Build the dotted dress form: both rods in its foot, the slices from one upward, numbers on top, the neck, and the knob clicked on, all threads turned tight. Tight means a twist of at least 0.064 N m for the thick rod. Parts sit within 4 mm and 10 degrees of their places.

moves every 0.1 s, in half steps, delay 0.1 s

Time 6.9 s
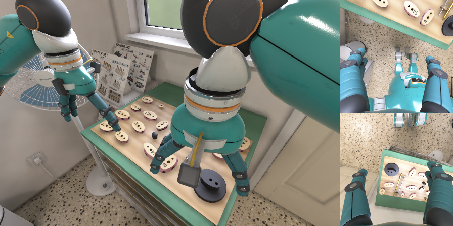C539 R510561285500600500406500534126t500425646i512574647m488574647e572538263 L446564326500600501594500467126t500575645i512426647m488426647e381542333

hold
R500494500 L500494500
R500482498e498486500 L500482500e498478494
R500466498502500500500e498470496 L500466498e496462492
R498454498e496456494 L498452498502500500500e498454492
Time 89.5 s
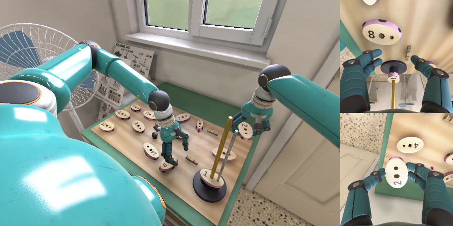C539 R568598348504599514402501519043t500469645i512528646m488531647e580546266 L503623346529594480566496575063t500541645i512460647m488460647e424541386

R460390458498444502500 L420502586508512510500
R460390456498442502500e509444480 L420500586508512510500e427468486
R460390456500442502500e505442482 L422500584506512508500e435470483
R458386456500442502500 L422502584506512508500e441474481
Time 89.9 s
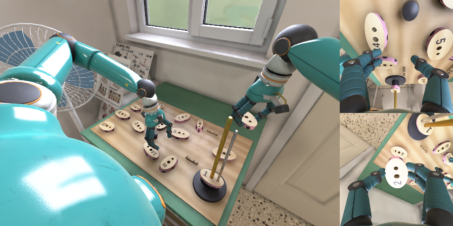C539 R560577340498599514402500482043t500469645i512528646m488531647e582538262 L488623363522596483571496570064t500541645i512460647m488460647e411536384

R458392456498444500500 L420504582508512510500
R454406454498444500500e495438486 L422502584508512510500
R447422447498444502500e495430478 L422504584508512508500
R441454437498448502500e500448470 L426512578506512508500
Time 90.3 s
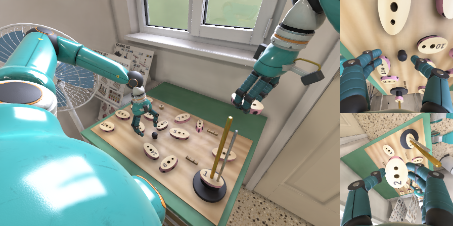C539 R549553328491599511421500439043t500469645i512528646m488531647e582522258 L468624383514598487578498562064t500541645i512460647m488460647e396531378

R435482433500454500500e507480474 L433518569506510508500
R449500447500468500500e507496482 L453518550504508506500
R466504464498482502500 L470514532504506504500
R481500483 L487506519
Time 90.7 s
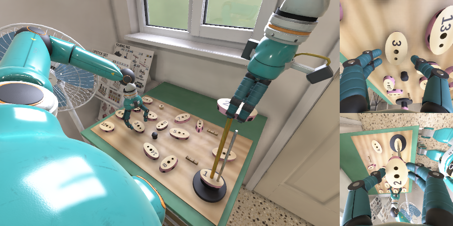C539 R538551317489599509438500422043t500469645i512528646m488532647e583519254 L457627394509599489582499558064t500541645i512460647m488460647e393531377

hold
R500500500t500508499i500494499m500492498
hold
hold
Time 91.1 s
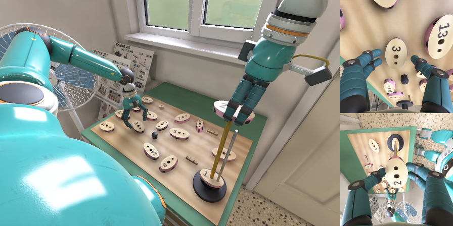C539 R536551316488599508439499421043t500469645i512527646m488531647e583519253 L456628396508599490582499557064t500541645i512460647m488460647e393531377

hold
L506488494504490504500t500492500i500508500m500508500
L513472485508476510500t500488500i500512500m500512500
L527452473513460515500t500488500i500512500m500512500
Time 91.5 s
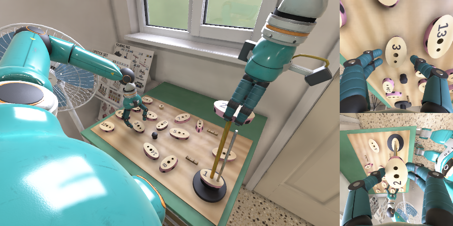C539 R536551316488599508439499421043t500469646i512527646m488531646e583519253 L457626395507599492579499561056t500537646i512464647m488464647e393530377

L536436464517444521500t500488500i500512500m500512500
L542424460519434527500t500497500i500502500m500502500
L544420458516428531500t500494499i500505499m500505499
L546418458512426533500t500499500i500501500m500501500e594490527
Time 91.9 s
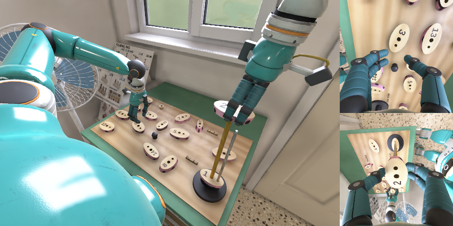C539 R536551316488599508439499421043t500469646i512527646m488531646e583519253 L465609386488599505540500592034t500525645i512475647m488474647e402528380

L548416458508426536500t500496499i500504499m500503499e603484523
L548418460504428538500t500498500i500502500m500502500e607486519
L546418460498426538500i500501500m500501500e603484511
L544418462494426536500t500496499i500503499m500503499
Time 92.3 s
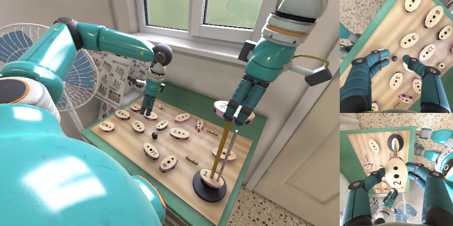C539 R537551316488599508439499421043t500469646i512527646m488531646e583519253 L474593377464593496492501600028t500522645i512478646m488477646e419526384

L542420464490428535500t500500501i500500501m500500501e576478496
Re500498500 L542418464484426533500t500497500i500502500m500502500e566466489
L542420464480426531500t500501500i500499500m500499500e551462483
Re500496498 L542420464473426527500t500501500i500501500m500501500e531474488
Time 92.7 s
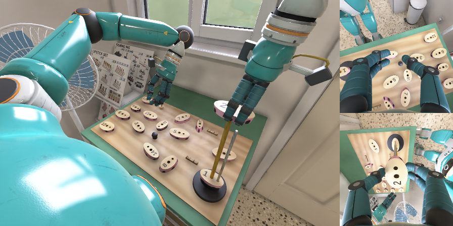C539 R537551316488599508439499421043t500469646i512527646m488531646e583518253 L484572367453578458434501575024t500520645i512479646m488478646e438518382

L540424464471428523500
L540446460469426520500
L544468454467428514500
L549502443462426510500
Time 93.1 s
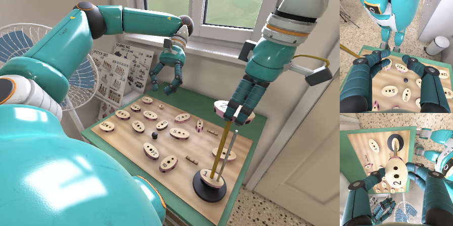C539 R537551316488599508439499421043t500469646i512527646m488531646e583518253 L493560359472562426407502537025t500521645i512479646m488479646e439516381

L557526437462426506500
L557538435464426500500
L557542431464426494500
L556542427463426488500
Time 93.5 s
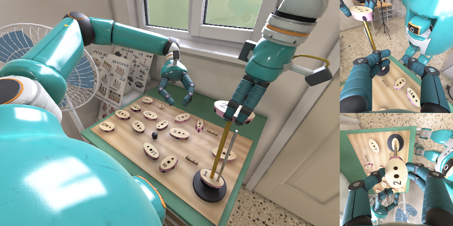C539 R537551316488599508439499421043t500469646i512527646m488531646e583518253 L506564345517537409402502482025t500522645i512479646m488479646e428522384

L556542427467426484500e442542503
L549536437473436483500
L537532448481446485500
L534526454485454485500
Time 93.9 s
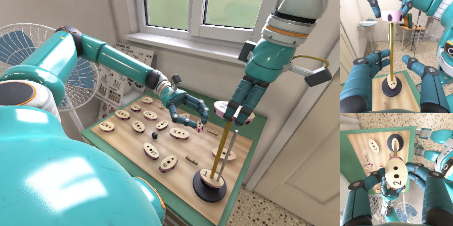C539 R537551316488599508439499421043t500469646i512527646m488531646e583518253 L521572330566510426425502434025t500522645i512479646m488479646e416535385

L526524461487462489500
L518520467492470490500
L509510482496484494500
hold
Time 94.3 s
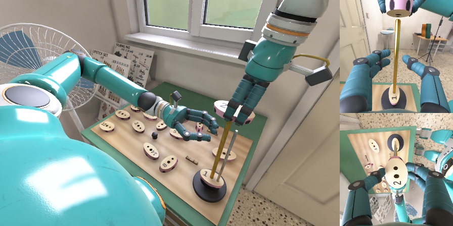C539 R537551316488599508439499421043t500469646i512527646m488531646e583518253 L526575324581500441441501419025t500522645i512479646m488479646e414549385

hold
L506502494
L513502489
L521500485
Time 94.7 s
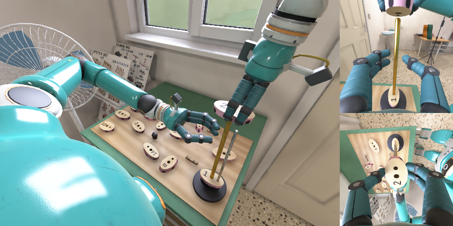C539 R536551316488599508439499421043t500469646i512527646m488531646e583518253 L527575323581500441441501419025t500522645i512479646m488479646e414553385

L525500481
L527500479500498500500
L527500483
L521500487
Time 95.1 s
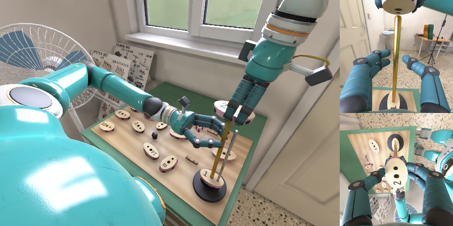C539 R537551316488599508439499421043t500469646i512527646m488531646e583518253 L533576319581499442442501419025t500522645i512479646m488479646e419559385

L514500493
hold
L502500500
Lt500496500i500504500m500504500
Li500505500
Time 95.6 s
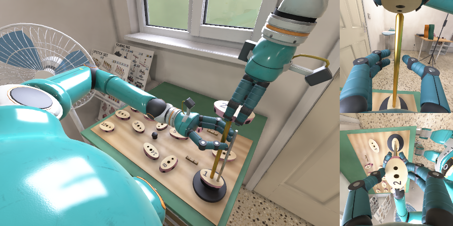C539 R536551316488599508439499421043t500469646i512527646m488531646e583518253 L535575318582500442442501418025t500521645i512479646m488479646e422562384

Lt500496500i500505500m500505500
Lt500496500i500504500m500505500
Lt500499500i500501500m500501500
Lt500495499i500504499m500503499
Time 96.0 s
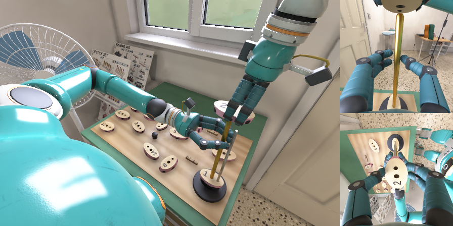C539 R536551316488599508439499421043t500469646i512527646m488531646e583518253 L535575318582500442442501418014t500516645i512485647m488485646e422562384

Lt500499500i500501500m500501500
Lt500496499i500503499m500503499
Lt500500501i500501500m500500501
Lt500497499i500503499m500502499
Lt500501501i500499501m500500501
hold
Lt500502501
Lt500496500i500504500m500504500
Lt500495500i500505500m500506500
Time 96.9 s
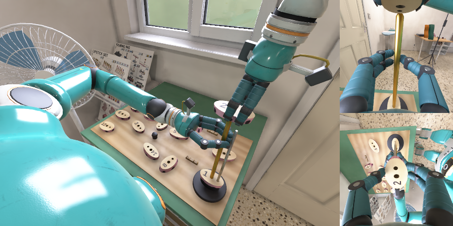C539 R537551316488599508439499421043t500469646i512527646m488531646e583518253 L535575318582500442442501418010t500514646i512487647m488486647e422562384

Lt500495500i500505500m500506500
Lt500499500i500505500m500506500
Lt500498499i500501499m500501499
Lt500498499i500500499m500500499
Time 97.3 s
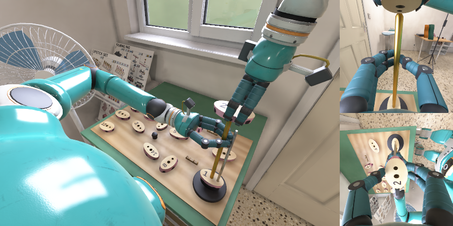C539 R536551316488599508439499421043t500469646i512527646m488531646e583518253 L535575318582500442442501418001t500510646i512492647m488493647e422562384

Lt500496499i500501499m500501499
Li500501500m500501500
Lt500497499
hold
L502500500
L504500498
L506500496
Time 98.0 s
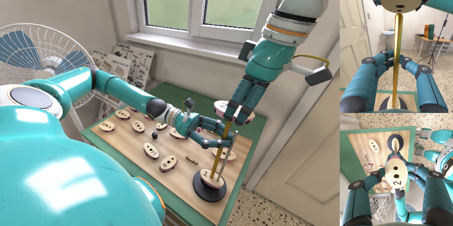C539 R536551316488599508439499421043t500469646i512527646m488531646e583518253 L536575317582500442442501418000t500509646i512494646m488494646e422563384

L506500494
L506500494
L504500496
hold
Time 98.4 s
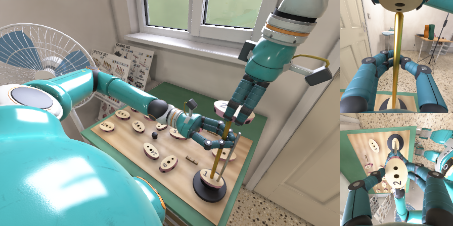C539 R537551316488599508439499421043t500469646i512527646m488531646e583518253 L537575316582500442442501418000t500507645i512494646m488494646e424564384

L500500498
hold
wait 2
Lt500503500i500496500m500497500
Lt500510501i500490501m500490501
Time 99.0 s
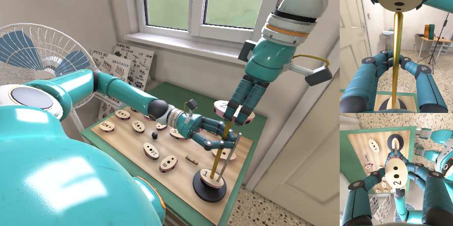C539 R537551316488599508439499421043t500469646i512527646m488531646e583518253 L537575316582500442442501418000t500507645i512494646m488494646e424565384

Lt500514501i500486501m500486501
Lt500512500m500488500
hold
hold
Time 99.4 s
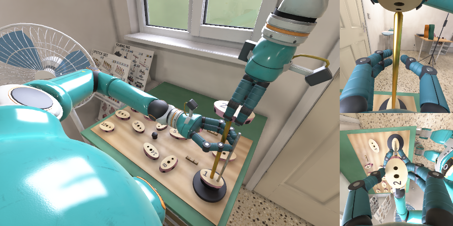C539 R537551316488599508439499421043t500469646i512527646m488531646e583518253 L537575316582500442442501418023t500521645i512481647m488481647e424565384

Lt500501500
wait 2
L502500500t500496500i500506499m500505500
L504500498
L504500496t500496500i500506500
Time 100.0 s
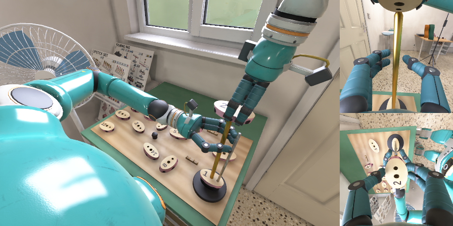C539 R536551316488599508439499421043t500469646i512527646m488531646e583518253 L537575316582499442442501418024t500521645i512480647m488480646e424565384

L504500496t500496500m500504500
L504500496t500499500i500501500m500501500
L506500498t500496499i500503499m500504499
L506500498t500499500i500502500m500501500
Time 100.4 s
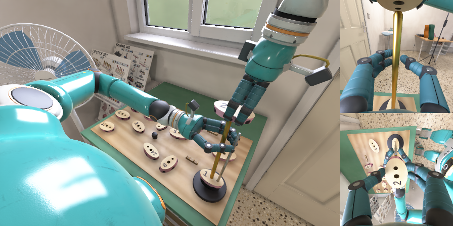C539 R537551316488599508439499421043t500469646i512527646m488531646e583518253 L538575315582499442442501418014t500517645i512486647m488485646e425566384

Lt500496499i500503499m500503499
Lt500499501i500499501m500500501
Lt500498500i500501500m500501500
Lt500501501i500499501m500500501
Li500499500
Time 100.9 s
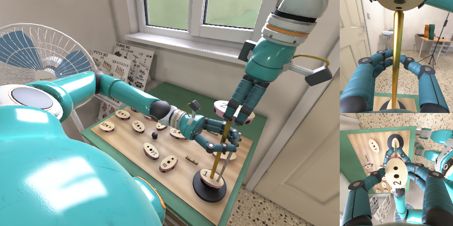C539 R537551316488599508439499421043t500469646i512527646m488531646e583518253 L539575315582500442442501418010t500514646i512487647m488487647e426567384

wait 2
Lt500495500i500505500m500506500
hold
Lt500494500i500505500m500506500
Lt500498499i500501499m500502499
Lt500497498i500502499m500503498
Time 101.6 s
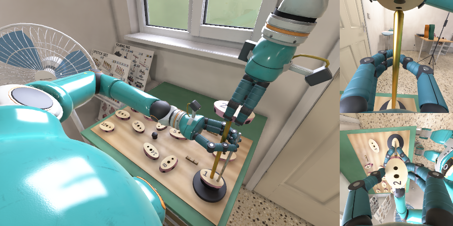C539 R537551316488599508439499421043t500469646i512527646m488531646e583518253 L539575315582500442442501418005t500512646i512490647m488490648e426567384

hold
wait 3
L498500502
L496500504
L494500504
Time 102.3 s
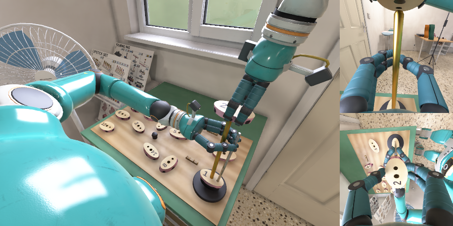C539 R537551316488599508439499421043t500469646i512527646m488531646e583518253 L538575315582499442442501418005t500512646i512490647m488490647e426567384

L494500504
hold
hold
hold
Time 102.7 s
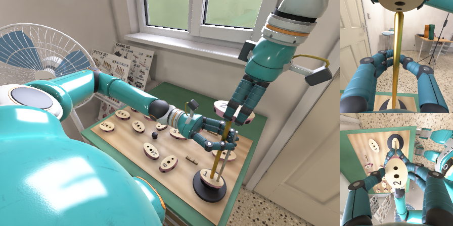C539 R536551316488599508439499421043t500469646i512527646m488531646e583518253 L537575316582499442442501418005t500512646i512490647m488490647e424565384

L498500502
hold
hold
hold
R500502500500500498500
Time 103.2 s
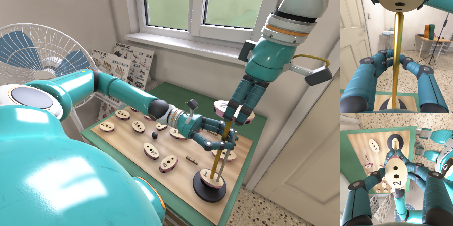C539 R536551316488599508439499421043t500469646i512527646m488531646e583518253 L537575316582499442442501418005t500512646i512490647m488490647e424565384

R498506500
R496512502500500498500
R498516502500500498500
R500512500
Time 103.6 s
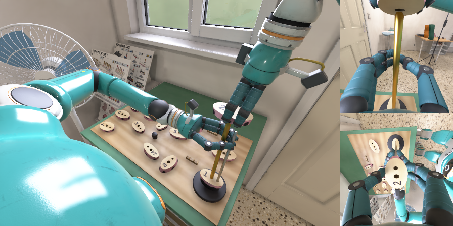C539 R536553316490599508439500421043t500469646i512527646m488531646e583519253 L537575316582499442442501418005t500512646i512490647m488490647e424565384

R500508500
R500506500
hold
hold
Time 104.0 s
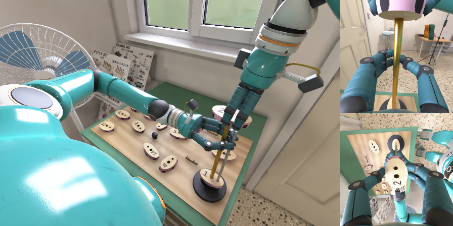C539 R536554316490599508439500421043t500469646i512527646m488531646e583520254 L537575316582499442442501418005t500512646i512490647m488490647e424565384

hold
R500510500
R500522500
R500532500
R500536500
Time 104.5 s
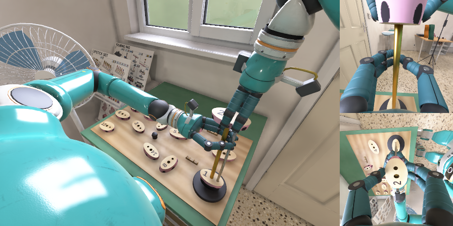C539 R536558316490599508439500421043t500469646i512527646m488531646e584522253 L537575316582499442442501418005t500512646i512490647m488490647e424565384

R500530500
R500518500
hold
R500502500
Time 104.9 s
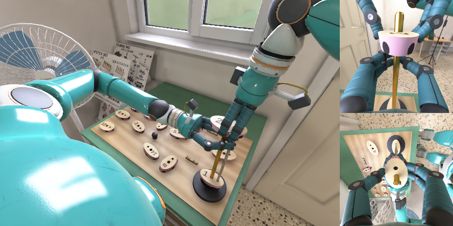C539 R536563316490599508439500421043t500469646i512527646m488531646e585525253 L537575316582499442442501418005t500512646i512490647m488490647e424565384

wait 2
Lt500499500i500501500m500501500
L500502500t500501500i500501500m500501500
Lt500502500i500498500m500498500
Lt500503500i500497500m500497500
L500500500t500504500i500495500m500496500
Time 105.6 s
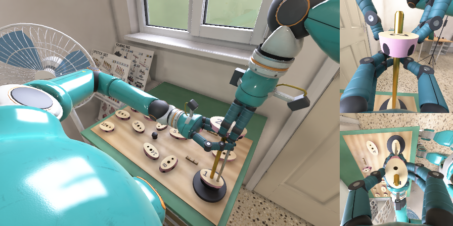C539 R536563316490599508439500421043t500469646i512527646m488531646e585525253 L537576316582499442442501418007t500513646i512489647m488489647e424565384

Lt500507500i500492500m500492500
Lt500507500i500492500m500491500
hold
Ri500494498m500494499
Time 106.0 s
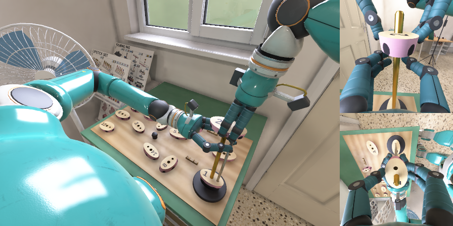C539 R536563316490599508439500421043t500469646i512527646m488531646e585525253 L537576316582500442442501418024t500521646i512480647m488480647e424565384

Lm500499499
hold
hold
hold
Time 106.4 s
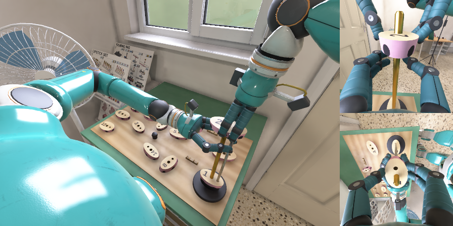C539 R536563316490599508439500421043t500469646i512527646m488531646e585525253 L537576316582500442442501418026t500522646i512479647m488479646e424565384

hold
L492500504
L481500513
L461500528
L438500547e434434499
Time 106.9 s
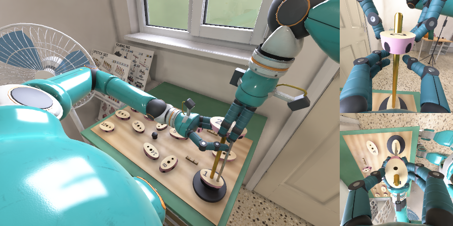C539 R536563316490599508439500421043t500469646i512527646m488531646e585525253 L533576319582500442442501418026t500522646i512479647m488479646e419560385

L419500560
L411502565
L409504567
L413500564
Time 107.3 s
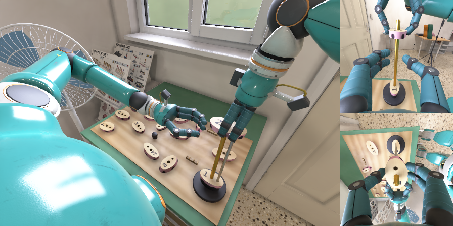C539 R536563316490599508439500421043t500469646i512527646m488531646e585524253 L516576331582500442442501418026t500522646i512479647m488479646e405547383

L429500554
L452500536
L475500521
L490500508
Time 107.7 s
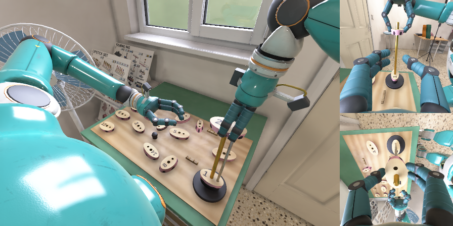C539 R536563316490599508439500421043t500469646i512527646m488531646e585524253 L503576341581500442442501419026t500522646i512479647m488479646e393536378

hold
hold
hold
R500512500
R500526500502500504500
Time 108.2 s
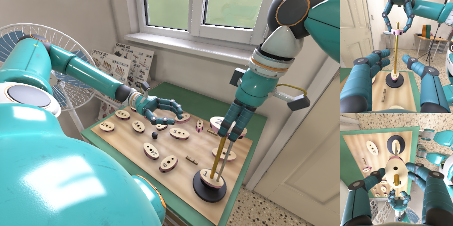C539 R536564316490599508439500421043t500469646i512527646m488531646e585524253 L502576341581500442442501419026t500522646i512479647m488479646e392536377

R502532498509500512500
R504532498515500519500
R504530498519500523500
R502526498519500525500
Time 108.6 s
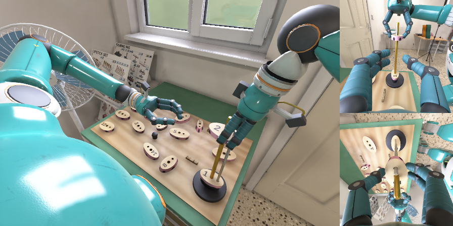C539 R536570316480597515439500421043t500469646i512527646m488531646e588530248 L502576341581500442442501419026t500522646i512479647m488479646e392536377

R502524496519500527500
R502528498519500527500
R502538498517500523500
R502554498513500517500
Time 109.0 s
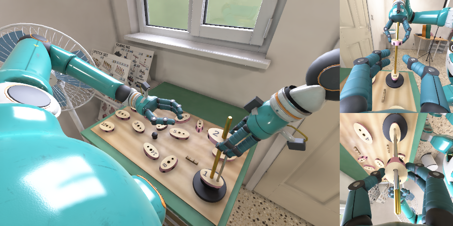C539 R537576316462588529439500421043t500469646i512527645m488531646e592541235 L502576341581500442442501419026t500522646i512479647m488479646e392536377

R500574500507500510500
R500590502
R500598500e497544490
R500596500e495540490
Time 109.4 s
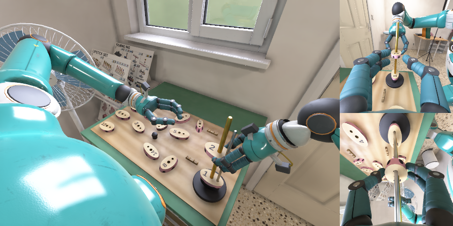C539 R536593315456584532440499420043t500469646i512527645m488531646e592552229 L502576341581500442442501419026t500522646i512479647m488479646e392536377

R500596500 L500500500
R500590500
R500580500
R500564500t500507499i500496500m500495500
